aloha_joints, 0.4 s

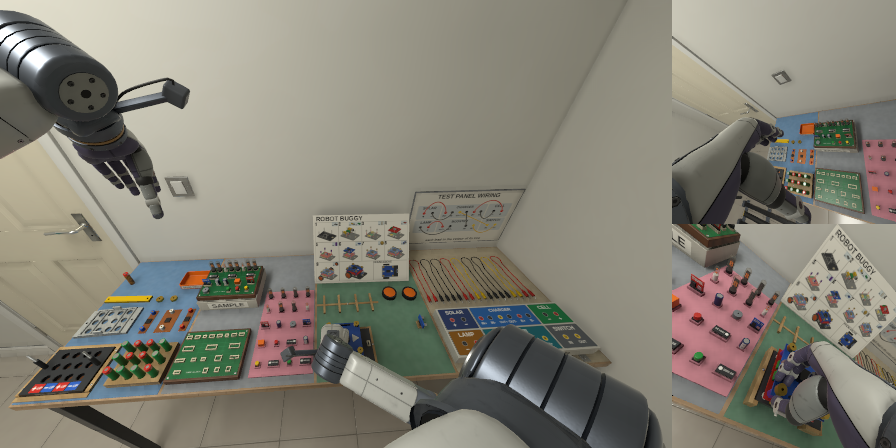R joints -11 20 -22 121 -20 -87 65, 396 -236 91, 0 0 -100, 79 -61 0, 19, tips 14 30 124, 24 64 125, 7 64 125, -10 40 65, -22 40 58. L joints 107 12 -74 78 68 -96 61, 614 -6 589, 0 0 -100, -100 0 0, 96, tips 15 12 123, 21 -106 124, 4 -106 125, -13 -107 122, -28 -104 102. Torso joints 858. Base. Camera 121 -52 787, 65 -50 -57, -61 -80 0
[1.860, 0.214, -1.290, 1.355, 1.186, -1.683, 1.072, 1.00, 0.015, 0.012, 0.123, 0.021, -0.106, 0.124, 0.004, -0.106, 0.125, -0.013, -0.107, 0.122, -0.028, -0.104, 0.102, -0.195, 0.354, -0.387, 2.107, -0.341, -1.512, 1.128, 0.20, 0.014, 0.030, 0.124, 0.024, 0.064, 0.125, 0.007, 0.064, 0.125, -0.010, 0.040, 0.065, -0.022, 0.040, 0.058, 0.858, 0.000, 0.000, 0.000]

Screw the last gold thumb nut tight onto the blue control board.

[1.860, 0.219, -1.288, 1.359, 1.188, -1.683, 1.071, 1.00, 0.015, 0.012, 0.123, 0.021, -0.106, 0.124, 0.004, -0.106, 0.125, -0.013, -0.107, 0.122, -0.028, -0.104, 0.102, -0.224, 0.610, -0.403, 2.155, -0.032, -1.219, 0.873, 0.20, 0.015, 0.030, 0.124, 0.024, 0.064, 0.125, 0.007, 0.064, 0.125, -0.010, 0.040, 0.065, -0.021, 0.039, 0.059, 0.858, 0.000, 0.000, 0.000]
